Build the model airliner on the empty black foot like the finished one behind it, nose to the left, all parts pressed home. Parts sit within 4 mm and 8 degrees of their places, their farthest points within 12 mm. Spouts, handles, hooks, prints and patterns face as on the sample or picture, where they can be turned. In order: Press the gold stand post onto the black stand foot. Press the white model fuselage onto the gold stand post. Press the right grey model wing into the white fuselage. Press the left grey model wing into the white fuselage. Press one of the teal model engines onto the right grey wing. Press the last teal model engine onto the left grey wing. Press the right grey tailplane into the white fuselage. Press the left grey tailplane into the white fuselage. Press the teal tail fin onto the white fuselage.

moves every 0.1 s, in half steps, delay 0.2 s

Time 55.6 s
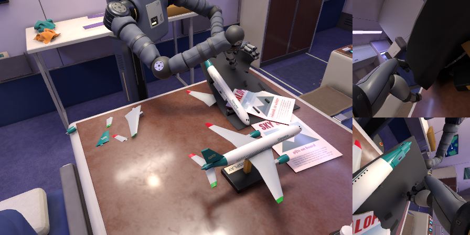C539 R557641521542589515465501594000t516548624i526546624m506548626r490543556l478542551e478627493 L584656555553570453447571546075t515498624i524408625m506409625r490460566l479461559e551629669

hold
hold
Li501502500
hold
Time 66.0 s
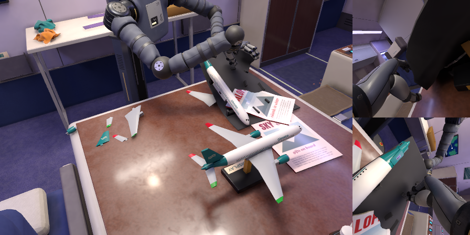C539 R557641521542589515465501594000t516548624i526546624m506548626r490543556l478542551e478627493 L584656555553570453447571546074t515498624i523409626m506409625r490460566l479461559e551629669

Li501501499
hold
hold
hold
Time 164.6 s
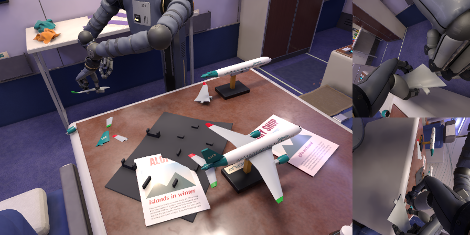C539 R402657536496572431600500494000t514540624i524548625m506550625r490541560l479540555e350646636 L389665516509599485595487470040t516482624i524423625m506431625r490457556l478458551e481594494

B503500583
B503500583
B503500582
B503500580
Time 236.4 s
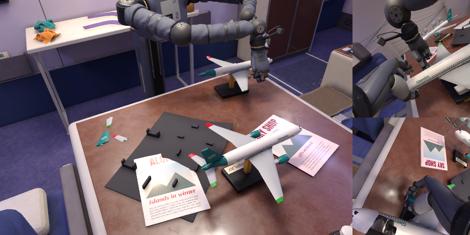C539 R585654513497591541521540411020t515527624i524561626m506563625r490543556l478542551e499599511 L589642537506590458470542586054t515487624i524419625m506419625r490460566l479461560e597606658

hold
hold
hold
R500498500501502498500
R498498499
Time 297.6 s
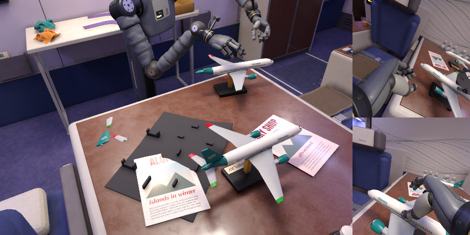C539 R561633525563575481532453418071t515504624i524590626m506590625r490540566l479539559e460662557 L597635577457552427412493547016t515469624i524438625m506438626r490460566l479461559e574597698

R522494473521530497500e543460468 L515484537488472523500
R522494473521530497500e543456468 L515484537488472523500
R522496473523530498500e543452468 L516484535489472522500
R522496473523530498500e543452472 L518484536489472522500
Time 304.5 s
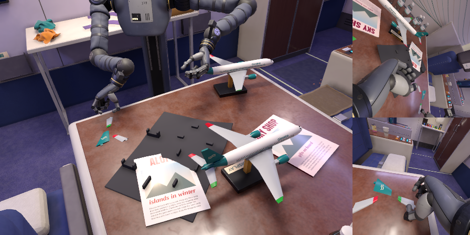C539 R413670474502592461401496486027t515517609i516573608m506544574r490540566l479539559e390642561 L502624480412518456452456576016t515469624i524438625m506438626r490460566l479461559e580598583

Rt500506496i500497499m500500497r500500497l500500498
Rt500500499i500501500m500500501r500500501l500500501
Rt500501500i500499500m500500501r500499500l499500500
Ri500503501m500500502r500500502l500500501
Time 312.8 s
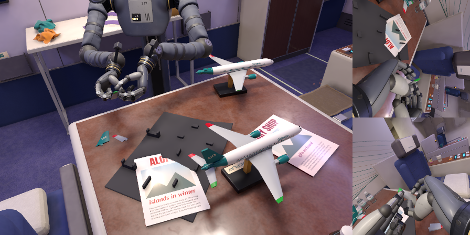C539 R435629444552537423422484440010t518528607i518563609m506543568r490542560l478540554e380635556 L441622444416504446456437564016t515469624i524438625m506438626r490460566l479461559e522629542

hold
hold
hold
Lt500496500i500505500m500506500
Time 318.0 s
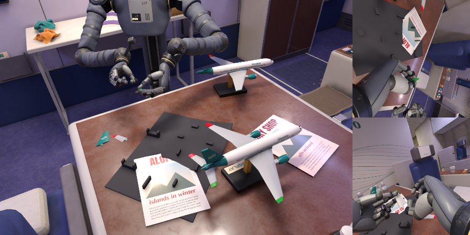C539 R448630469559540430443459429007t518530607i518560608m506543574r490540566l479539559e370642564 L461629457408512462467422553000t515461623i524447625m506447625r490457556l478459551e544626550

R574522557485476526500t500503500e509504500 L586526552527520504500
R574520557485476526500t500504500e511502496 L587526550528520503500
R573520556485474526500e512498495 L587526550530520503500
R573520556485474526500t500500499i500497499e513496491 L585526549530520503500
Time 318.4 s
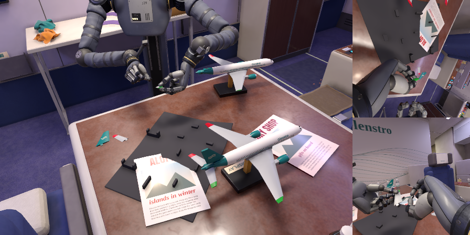C539 R464634482563543436466441427001t518534607i518557608m506543574r490540566l479539559e370643565 L479634469404515478477411540000t516461623i524447625m506447625r490457556l478459551e557623559

R574520557485474526500t500501500i500499500e517494488 L585526549528520503500
R574520557485474526500t500500499i500498499e521490486 L587526550528520503500
R574520554485476526500t500502500i500501500e524488483 L587526550527520504500t500484494i497508496m499510494
R574520557485476526500t500501500e529486481 L582528550527518504500
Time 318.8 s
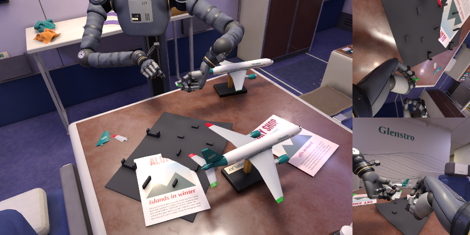C539 R480639494566549443493428430000t518536607i519555608m506543574r490540566l479539559e374643563 L497640480401516495483404523000t516461623i524447625m506447625r490457556l478459551e564620566

R574520557485474526500e532482480 L571526546525516503500
R574520557485474526500e535480479 L557520542521514502500
R573520556485474526500e541476476 L536512536513510500500
R573520556486476524500e544474475 L518506527507506499500
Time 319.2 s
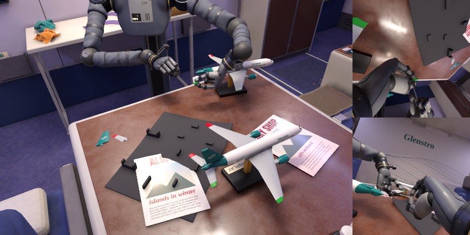C539 R496644507565555448519422440000t518538607i519556608m506543574r490540566l479539559e380640560 L515645491401512510489401506000t515461623i522447625m505448624r490457556l478459551e568618569

R567518549487478522500e545472477 L505502518
R559516538488480521500e542482487 L499502511
R543510521490486515500e533494496
R528506507496490509500e522500500 L499500502
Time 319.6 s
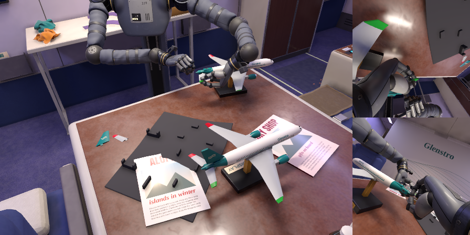C539 R511648519563561453543422455000t518537607i519556608m506543574r490540566l479539559e389635555 L520647498402511516489401500000t515461623i522447625m505448624r490457556l478459551e570617571

R514502498e512504504
R505500494e504508504
Re502508505
hold
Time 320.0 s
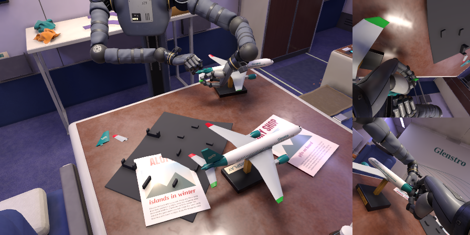C539 R518650521562564455552424462000t518537607i519556608m506543574r490540566l479539559e395634555 L520647498402511516489401500000t515461623i522447625m505448624r490457556l478459551e570617572

hold
R498500499
hold
hold
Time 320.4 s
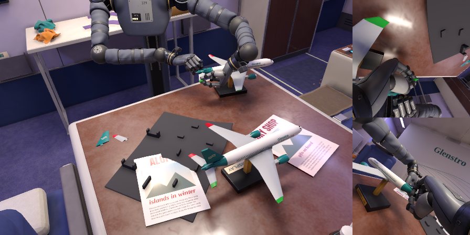C539 R518650521562564455552423462000t518537607i519556608m506543574r490540566l479539559e395635555 L520647498402511516489401500000t515461623i522447625m505448624r490457556l478459551e570617572

hold
R498498499
hold
Lt500484494m501509495
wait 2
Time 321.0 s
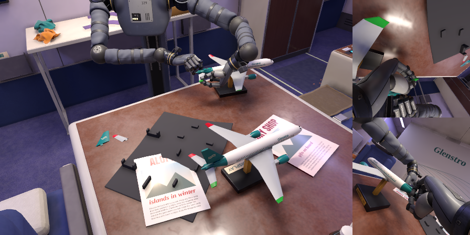C539 R518650521562564455552423462000t518537607i519556608m506543574r490540566l479539559e395635555 L520647498402511516489401500000t515461623i522447625m505448624r490457556l478459551e570617572

R499500502494500499500 L500498500497500501500
R499500502489500499500 L500498500496500500500
R500500500484500496500 L499498502492498498500
R500500500480500495500 L499498502489498499500
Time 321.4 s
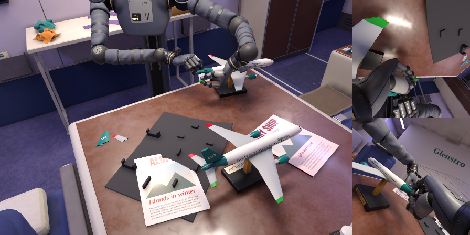C539 R518650521562563454552422464000t518537607i519556608m506543574r490540566l479539559e395636556 L520647498402511516489401501000t515461623i522447624m507448624r490457556l478459551e570617572

R499502502478500496500 L499498502491498500500
R500500500478500496500 L500498500494498499500
R501500498482500496500e504522520
R500502500487500496500
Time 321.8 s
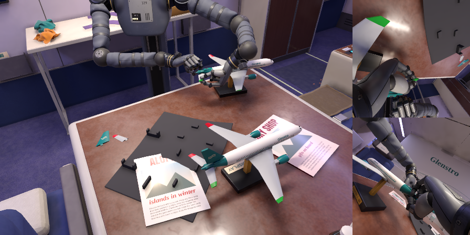C539 R518650521564553445549416476000t518537607i519556608m506543574r490540566l479539559e395642560 L520647499402512514489401507000t515461623i522447624m507448624r490457556l478459551e572616574

hold
hold
hold
L497500501502502501500
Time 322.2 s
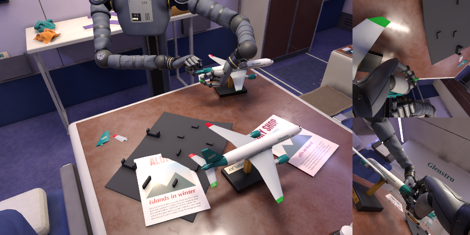C539 R518650520565547441547414483000t518537607i519556608m506543574r490540566l479539559e395645564 L520647498402513513488401508000t515461623i522447624m507448624r490457556l478459551e572616575

L496500503503502499500
L498500504503502499500
L498500504503502499500
L498500504
L499500506
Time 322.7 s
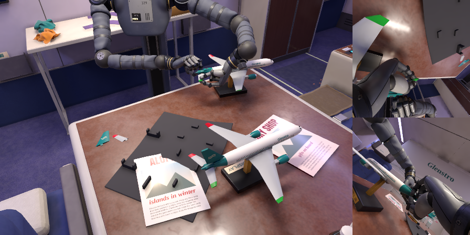C539 R518650520565547441547414483000t518537607i519556608m506543574r490540566l479539559e395645564 L519647499402513515488401507000t515461623i522447624m507448624r490457556l478459551e572616574

R502500496 L498500508
R502500492 L498500508
R503498490 L499500506
R502498492 L499500506
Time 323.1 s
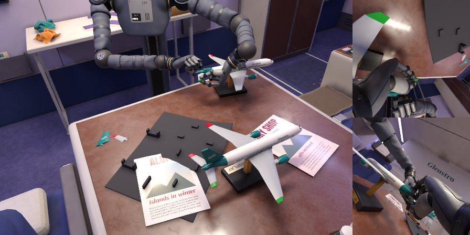C539 R518650520565547441547414483000t518537607i519556608m506543574r490540566l479539559e395645564 L519647500402513516488401506000t515461623i522447624m507448624r490457556l478459551e572616575

R501500494 Li499507497
hold
hold
L498498504t500480492i499510496m498511494
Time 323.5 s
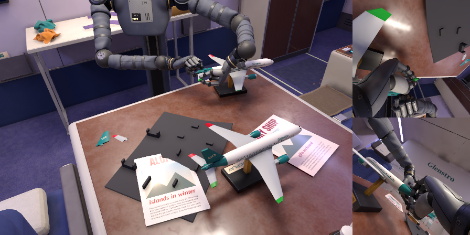C539 R519650518566547441547414483000t518537607i519556607m506543574r490540566l479539559e396645563 L519647501402513515488401506000t515461623i522447625m507448624r490457556l478459551e573616576

R497500496 L499498506t501471485i498515493m498515491
R497500492 L500500509502498501500t502470485i497515493m499516491
R496500489i499500501 L501500512t501470484
R497500487i499501502 L499500511i494513494
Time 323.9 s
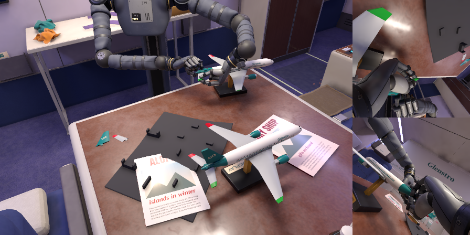C539 R519650518566547441547414483000t518537607i519556607m506543574r490540566l479539559e396645563 L519647501402513515488401506000t516460623i527448624m505448624r490457556l478459551e573616576

L499500511500500500500t500470485i495515493m499517490
R495502487i499503503
hold
Ri499504504 L499502511t500471485i497517492
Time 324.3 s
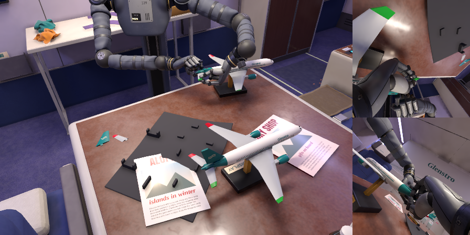C539 R519649518566547442547413484000t518537607i519554606m506543574r490540566l479539559e396645563 L519647502402512513488401506000t516459623i524446625m506447625r490457556l478459551e574615578

Ri498505504
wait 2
R496502485i498506505 L499502511501500498500
R495502482 L499502515502500496500
R495502479i498507505 L501502516502500496500
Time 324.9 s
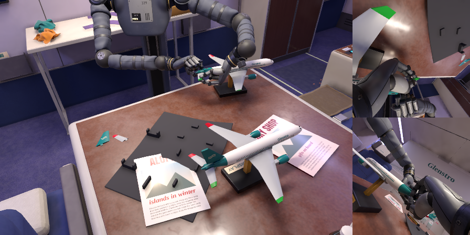C539 R519649518566547442547413484000t518538607i519554607m506543574r490540566l479539559e396645563 L519647502402512513488401506000t517459623i525447625m507447625r490457556l478459551e574615578

L501502516502500496500t502469483i495516492m498516490
Ri497508505 L499502515
R495504479
Ri497509506 Lt500469483i491514493
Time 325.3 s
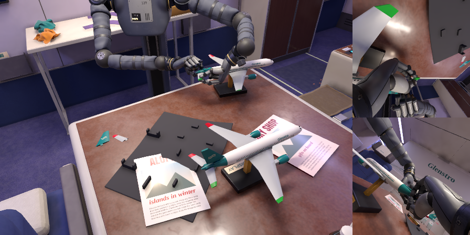C539 R519649518566547442547413484000t518538607i519554607m506543574r490540566l479539559e396645563 L519646503402515511486401506000t519459623i529447625m506447625r490457556l478459551e575614579

hold
hold
R495502482i497510506 L500502509i493516493m500517490
R497502487e499494493 L500500504
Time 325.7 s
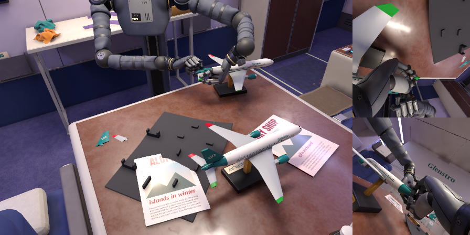C539 R519649518567547442547413484000t518538607i519554607m506543574r490540566l479539559e396645563 L519646503402515511486401506000t519458623i527446625m505447625r490457556l478459551e575614579

R500500496500502500500 L500500500502500501500
R501498503500500500500i497510505 L501500498
R503496508 L500500500
R506496510
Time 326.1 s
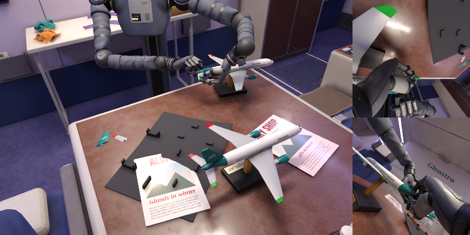C539 R519649518566547441547413484000t518538607i518557609m506543574r490540566l479539559e396645563 L519646502402514511486401506000t518458623i524446625m505447625r490457556l478459551e575615579

R505494507i498506502
L500500500500500500500
Ri499500500
Ri499498500
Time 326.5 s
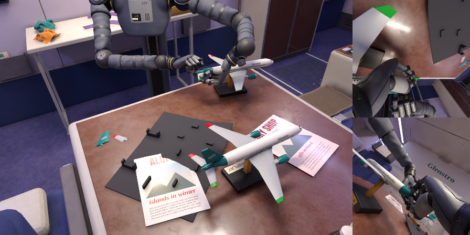C539 R519649520566547441547413484001t518537607i517563612m506543574r490540566l479539559e396645563 L519646502402514511486401506000t517458623i524446625m505447625r490457556l478459551e575615579

Rt500495500i499502498 Lt502477489i497513495m500513493
R500496504t499487501i498511496 L502500501t501492497i499504498m500505498
R498490508t499487500i498512496 L506500501t500501500i500499500m499499500
R492482512t499490501i499506498 L512498499t499502500i500498500m498498500
R483476512501504503500t500495500i500500499 L520496496t499502500i500497500m499497500
R463476511503510508500t500497499e467474477 L524492496t500503500i500496500m500496500
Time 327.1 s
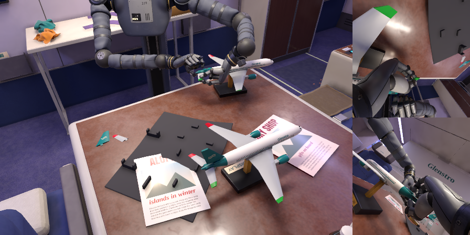C539 R519648520566547441547413484016t517527607i516572609m506543574r490540566l479539559e396645563 L519646502402514511486401506000t518460623i524445625m506446626r490457556l478459551e575615579

R443482507505516512500e454468475 L518486495t499506500i500494499m500493499r500502504l500500503
R420492505508522515500e444472481 L496472496497502501500t499506501i500496500m501495500r500501504l500501503
R404500504511528519500e440478490 L470456494495504502500t498504501r500502507l501502506
R398504503510530521500e442482496 L447442494495504502500
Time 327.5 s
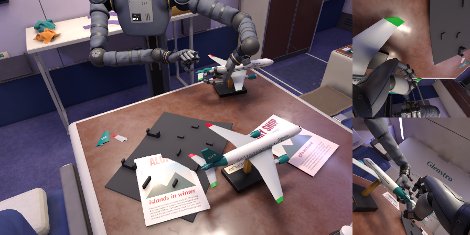C539 R511644522560551438550416479021t517522606i517572608m506543574r490540566l479539559e389640559 L524645501402514511486401506009t517464623i524440625m505440625r490458557l478459552e575614578

R399504501509530522500e446484500 L431434495494504504500t499501500r500500504l500500503
R398506499511530523500e450486502 L422432495494504504500r500500502l500500502
R398506499512532521500e454488504 L420434494493504505500r500500502
R398504499512530521500e457488506 L417446492493504505500
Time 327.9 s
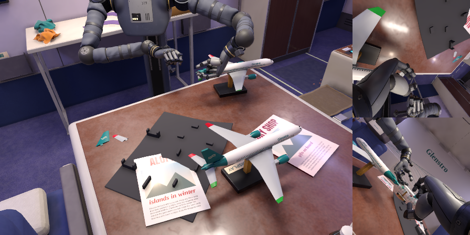C539 R490644522538563432556426462021t517522606i517572608m506543574r490540566l479539559e377636558 L514633500402513513488401511015t515468624i524438625m506438626r490459563l478461557e573613575

R401504498512528521500e457486506 L412464492493504505500r500500501l501500501
R401504498513526522500e457482506 L405484493491504505500
R403504499517524524500e456476503 L401500493491504505500
R404504499522520524500e454470504 L405510493491504505500
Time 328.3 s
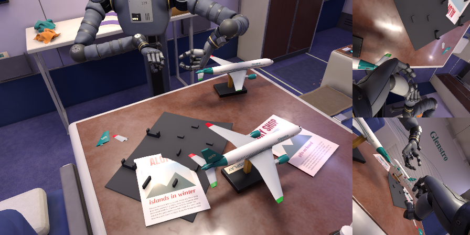C539 R467646522512573433556439444021t517522606i517572608m506543574r490540566l479539559e366633559 L496622498402511516492402516016t515468624i524438625m506438626r490460565l478461559e569614568

R404506499526516524500e453466506 L416512494493504505500
R406506500526516524500e452466507 L438510494494504504500
R406506500525516526500e455468509 L460506496
R406506500526514524500e455466514 L482502500
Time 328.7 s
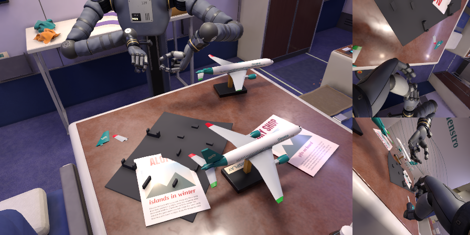C539 R445648522489582444556459429021t517522606i517572608m506543574r490540566l479539559e356627560 L476623497402509519496403522016t515468624i524438625m506438626r490459566l479461559e561619560

R405506502526514524500e452466516 L495502502
R403506501527510522500e446464524
R401508502529506519500e438462536
R396510502530502515500e430458548
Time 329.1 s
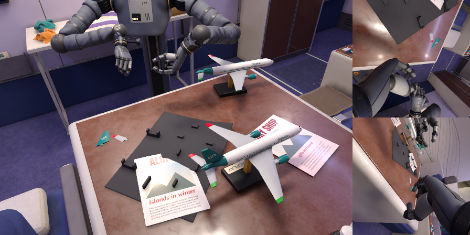C539 R424649523469587462554483417021t517522606i517572608m506543574r490540566l479539559e345620563 L471624496402508519496403524016t515468624i524438625m506438626r490459566l479461559e558620558

R394508503532498512500
R394508503533496510500
R393510505533494510500
R393510505533492510500
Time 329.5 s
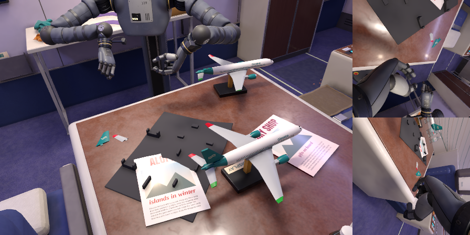C539 R401651524458589482553509416021t517522606i517572608m506543574r490540566l479539559e331612572 L471624496402508519496403524016t515468624i524438625m506438626r490459566l479461559e558620558

R393510505530490506500
R392510507526486502500
R390510510523482498500
R390510510521478493500
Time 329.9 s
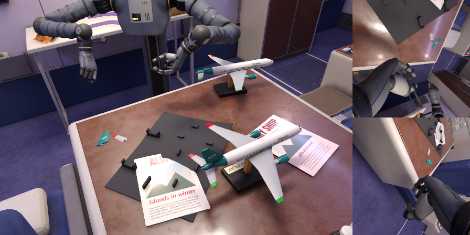C539 R378653526452588501556531423021t517522606i517572608m506543574r490540566l479539559e320605586 L471624496402508519496403524016t515468624i524438625m506438626r490459566l479461559e558620558

R390510510519476489500
R392510511516474490500
R395510513514472489500
R403510515510472489500
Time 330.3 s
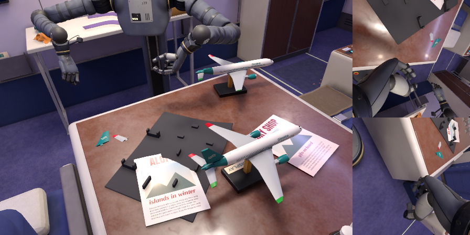C539 R355656528456589508568540439021t517522606i517572608m506543574r490540566l479539559e313600601 L471624496402508519496403524016t515468624i524438625m506438626r490459566l479461559e558620558

R412510515504470488500
R422510517497468487500
R428508520493466488500
R432508520491466487500
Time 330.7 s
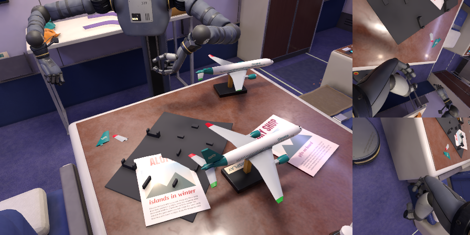C539 R334658530462592506582537457021t517522606i517572608m506543574r490540566l479539559e310597610 L471624496402508519496403524016t515468624i524438625m506438626r490459566l479461559e558620558

R433508518489466486500
R436510517491468487500
R443508516492472489500
R458506513493478492500
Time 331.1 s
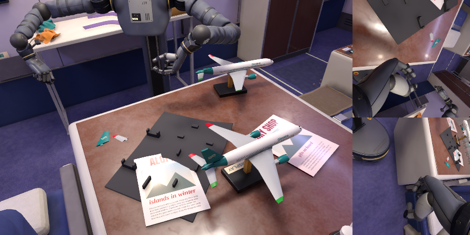C539 R319660534472596492594526477021t517522606i517572608m506543574r490540566l479539559e309596617 L471624496402508519496403524016t515468624i524438625m506438626r490459566l479461559e558620558

R474502507496486496500
R487502503499492497500
R497500501
R500500500500500500500
